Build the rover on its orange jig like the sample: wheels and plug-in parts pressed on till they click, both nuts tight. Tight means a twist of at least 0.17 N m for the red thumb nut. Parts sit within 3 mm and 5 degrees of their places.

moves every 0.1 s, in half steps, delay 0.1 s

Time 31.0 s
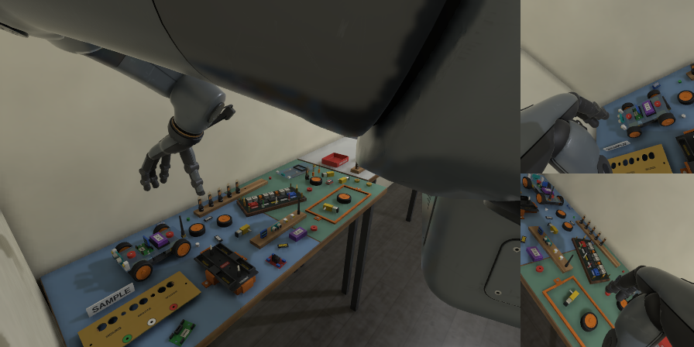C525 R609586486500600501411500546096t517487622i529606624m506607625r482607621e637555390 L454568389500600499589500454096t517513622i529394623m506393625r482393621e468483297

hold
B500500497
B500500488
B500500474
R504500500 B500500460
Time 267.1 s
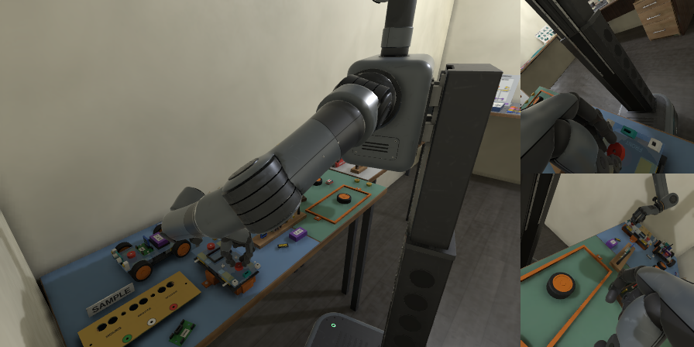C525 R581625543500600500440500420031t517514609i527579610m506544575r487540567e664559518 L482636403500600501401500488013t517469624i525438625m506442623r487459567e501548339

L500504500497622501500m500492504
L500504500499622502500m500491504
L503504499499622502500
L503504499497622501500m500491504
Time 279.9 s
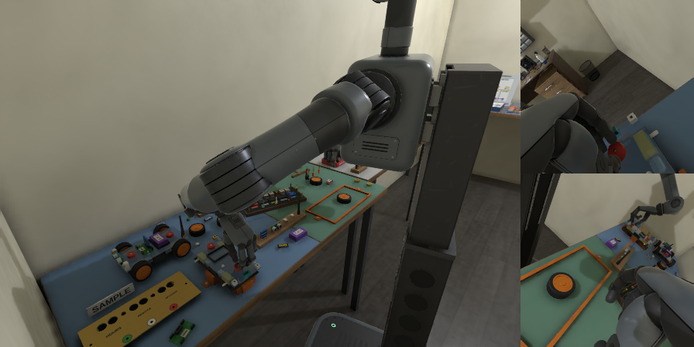C525 R581625543500600500440500420031t517514609i527579610m506544575r487540567e664559518 L482636403500600500436500577012t516468623i525438625m506441623r487460567e490548352

L503506499497622501500m500490504
L502506501497588501500m500490504
L500506500500540500500m500490504
Lm500490504
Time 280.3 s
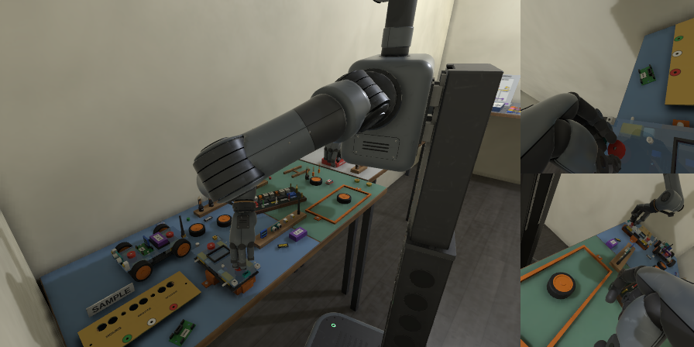C525 R581625543500600500440500420031t517514609i527579610m506544575r487540567e664559518 L483636403499600500501500600014t516468624i525437625m506439624r487460567e487545355

L499506497500504500500
L499506497500502500500i500502499
L499496497500468500500
L499480497500420500500m500490504
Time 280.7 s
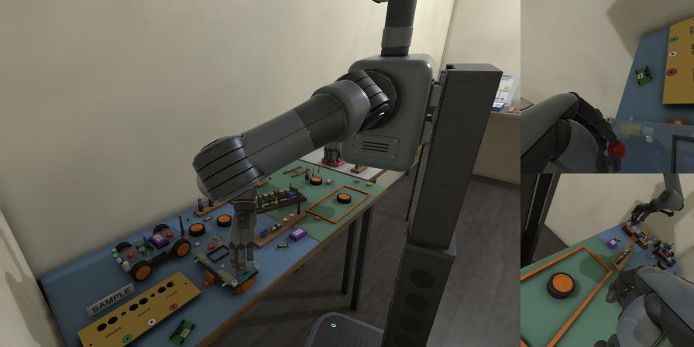C525 R581625543500600500440500420031t517514609i527579610m506544575r487540567e664559518 L483636403499600500499500600015t516468624i525437625m506437625r487460567e487544355

L498478499501392498500m500502499
L497488498501384498500m500507497
L497498498501384498500i500499500m500507497
L499502497502382501500
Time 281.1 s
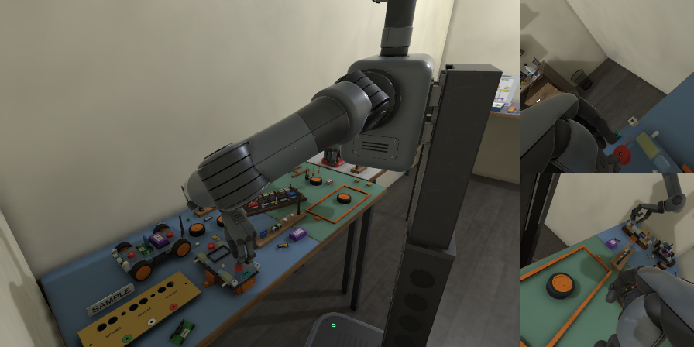C525 R580625543500600500440500420031t517514609i527579610m506544575r487540567e664559518 L483632403500600499428500570015t516468624i525438624m506435626r487460567e489546352

L500502496502382501500
L500502496503382499500
L499502497503384499500
L499502497502384501500
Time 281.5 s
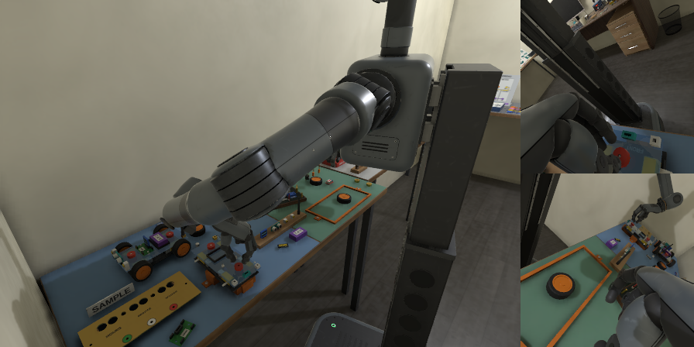C525 R580625543500600500440500420031t517514609i527579610m506544575r487540567e664559518 L482633402500600499401500489015t516469624i525438624m506437625r487460567e497545343

L499502497502382501500e547442447
L501502498503382499500
L501512498502382501500
L503528499502386501500
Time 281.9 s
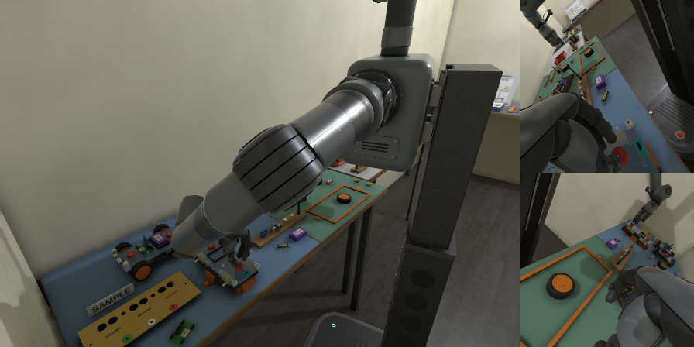C525 R580625543500600500440500420031t517514609i527579610m506544575r487540567e664559518 L482633402500600499445500417015t516469624i525438624m506437625r487460567e506534332

L504528498502454501500
L503514499501546503500
L501504503501602503500
L499504502499620502500m500501500
